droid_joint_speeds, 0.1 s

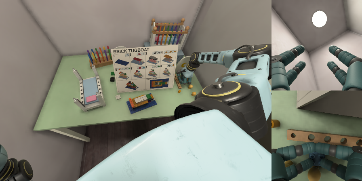R joints 39 84 -81 64 117 -52 -13, 321 -610 16, 5 13 -99, 94 -34 0, 0, tips 19 -7 105, 19 5 103, -19 14 110, -19 -14 110. L joints -28 5 7 137 -9 64 98, 294 214 490, 14 -27 95, -2 -96 -27, 46, tips 19 31 131, 19 -32 131, -19 -31 131, -19 31 131. Torso joints 731. Base. Head -34 57. Camera 108 -40 659, 44 -31 -84, -57 -82 0

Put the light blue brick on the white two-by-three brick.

[0.01, 0.04, 0.01, 0.07, -0.03, -0.01, 0.04, 1.00, 0.000, -0.031, 0.022, 0.000, 0.045, 0.032, 0.000, 0.040, 0.035, 0.000, -0.040, 0.035, 0.00, 0.00, 0.00, 0.00, 0.00, 0.00, 0.00, 0.58, 0.000, 0.000, 0.000, 0.000, 0.000, 0.000, 0.000, 0.000, 0.000, 0.000, 0.000, 0.000, 0.000, 0.000, 0.000, 0.00, 0.00, 0.00]
